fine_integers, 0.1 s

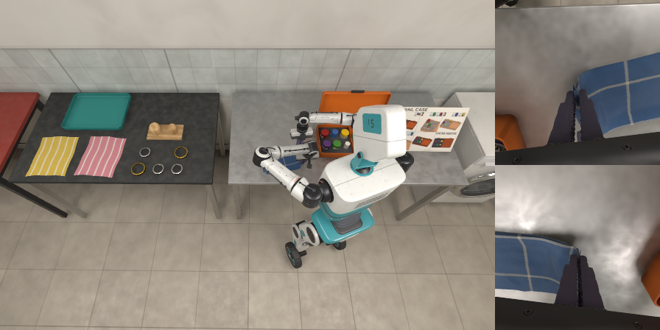R 470 39 47, -21 7 -98, -26 -97 -1, 3. L 381 63 46, 22 -5 -97, 26 96 2, 8. Base. Camera -288 673 1530, 45 -17 -87, -36 -93 -1
47030,3906,4675,-30558,3942,3400,339,38070,6266,4615,3914,28868,-224,824,0,0,0

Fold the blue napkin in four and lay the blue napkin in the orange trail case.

47058,4069,5640,-30687,3965,3246,0,38161,6427,5572,3930,29067,-415,551,0,-4,-1
